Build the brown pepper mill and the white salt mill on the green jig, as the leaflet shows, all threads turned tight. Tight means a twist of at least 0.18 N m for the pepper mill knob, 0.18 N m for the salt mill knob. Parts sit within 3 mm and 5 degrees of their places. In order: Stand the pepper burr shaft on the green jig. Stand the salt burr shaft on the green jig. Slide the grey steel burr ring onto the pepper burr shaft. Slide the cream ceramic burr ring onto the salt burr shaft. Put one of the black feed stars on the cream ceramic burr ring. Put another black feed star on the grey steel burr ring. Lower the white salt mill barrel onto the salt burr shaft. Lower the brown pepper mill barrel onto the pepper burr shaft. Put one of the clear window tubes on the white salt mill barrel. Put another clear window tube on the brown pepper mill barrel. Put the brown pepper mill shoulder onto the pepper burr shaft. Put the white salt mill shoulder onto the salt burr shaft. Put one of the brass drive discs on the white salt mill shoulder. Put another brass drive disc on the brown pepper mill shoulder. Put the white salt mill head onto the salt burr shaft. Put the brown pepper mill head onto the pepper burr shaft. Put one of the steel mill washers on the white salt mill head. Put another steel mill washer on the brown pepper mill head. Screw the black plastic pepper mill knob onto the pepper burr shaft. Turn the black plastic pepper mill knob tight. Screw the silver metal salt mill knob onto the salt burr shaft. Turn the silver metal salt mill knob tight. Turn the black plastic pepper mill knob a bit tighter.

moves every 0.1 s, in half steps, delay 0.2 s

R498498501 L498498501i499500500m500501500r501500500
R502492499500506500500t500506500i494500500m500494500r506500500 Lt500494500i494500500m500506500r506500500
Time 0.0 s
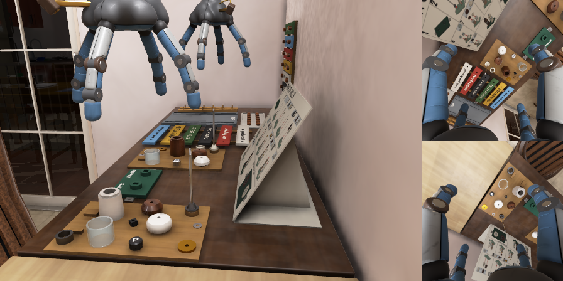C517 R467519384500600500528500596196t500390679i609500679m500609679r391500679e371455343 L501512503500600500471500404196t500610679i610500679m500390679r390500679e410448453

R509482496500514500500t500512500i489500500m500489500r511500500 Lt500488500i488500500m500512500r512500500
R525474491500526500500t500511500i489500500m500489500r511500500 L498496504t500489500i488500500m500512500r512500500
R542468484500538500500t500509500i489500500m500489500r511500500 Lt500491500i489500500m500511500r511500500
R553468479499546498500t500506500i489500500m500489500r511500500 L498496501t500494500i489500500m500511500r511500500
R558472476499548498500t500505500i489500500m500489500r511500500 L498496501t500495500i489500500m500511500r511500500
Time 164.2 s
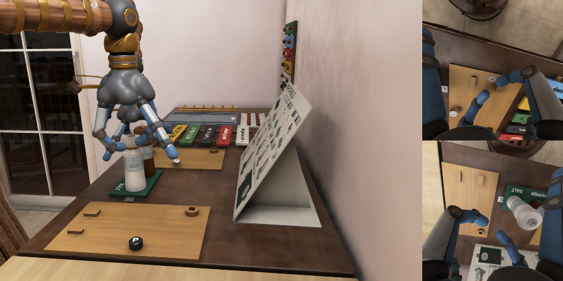C517 R454557422500600500566500575030t500475663i644500659m500525663r354500658e384476345 L439585513504600505419500559027t500523663i646500658m500477663r354500658e409463596

R521542408e479496478
R521542408e482496483
R519540409e484498487
R518534414e488496489
R512526435e496498493
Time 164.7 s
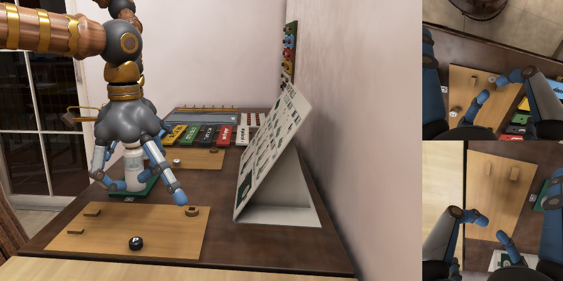C517 R460569397500600500566500575030t500475663i644500659m500525663r354500658e376475337 L439585513504600505419500559027t500523663i646500658m500477663r354500658e409463596

R508516457e499498498
R503508479e503500501
hold
hold
hold
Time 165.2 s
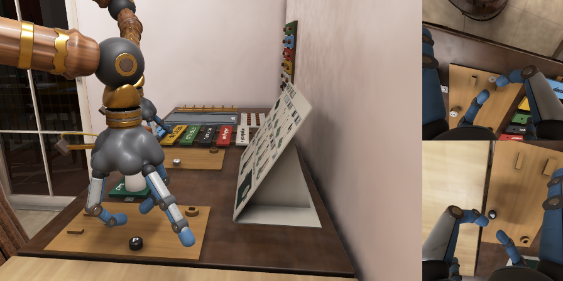C517 R463576381500600500566500575030t500475663i644500659m500525663r354500658e374475335 L439585513504600505419500559027t500523663i646500658m500477663r354500658e409463596

hold
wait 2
Rt500497502i501500499m500504502r502500501
Rt500479513i493500506m500522513r510500508
Rt500448519i480500513m500548519r522500515
Rt500431514i474500516m500567514r530500518
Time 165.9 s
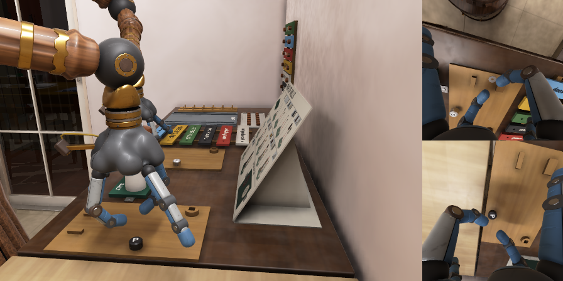C517 R463576381500600500566500575034t500473665i643500660m500527665r356500659e374475335 L439585513504600505419500559027t500523663i646500658m500477663r354500658e410463596

Rt500444503i473500513m500560503r527500514
Rt500464496m500541496
Rm500520496
hold
hold
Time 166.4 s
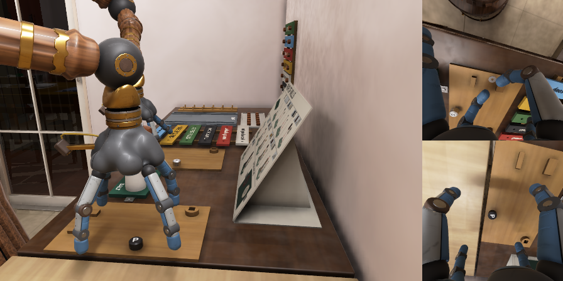C517 R463576381500600500566500575192t500394680i611500678m500605680r389500678e374475335 L439585513504600505419500559027t500523663i646500658m500477663r354500658e410463596

Rt500510499i494500500m500494499r506500500 L498510501
R497500499t500513500i488500500m500488500r512500500 L498522501
R498502501t500511500i488500500m500489500r512500500 L498528501
R500502500t500507500i488500500m500488500r511500500 L498526501
Rt500505500i488500500m500489500r511500500 L498520501
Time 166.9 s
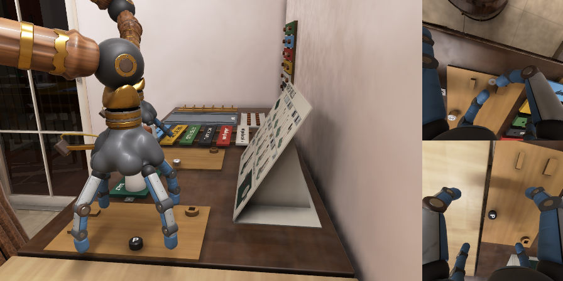C517 R463576381500600500566500575179t500401679i601500679m500600679r399500679e374475335 L439588513504600505419500559027t500523663i646500658m500477663r354500658e409465595

R497500499t500504500i488500500m500489500r512500500 L498512501
R497502499t500505500i488500500m500489500r512500500 Le506498494
Rt500507500i488500500m500488500r512500500 L498502501
R498500501t500508500i488500500m500488500r512500500
R498502501t500509500i488500500m500488500r512500500
